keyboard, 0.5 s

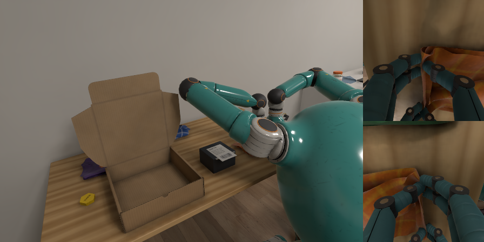R 407 532 883, 3 100 -5, 48 -6 -88, 0, tips 0 -6 145, 12 2 146, -12 4 147. L 308 532 831, 3 100 -6, -46 6 88, 0, tips 0 7 145, 12 -9 147, -12 -8 147. Base. Camera 1362, -3 39 92, 100 9 0

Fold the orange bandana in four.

R> a2 r1 s2 k1 l1 z53 thumb 0 -58 17 index 0 52 12 middle 0 53 13
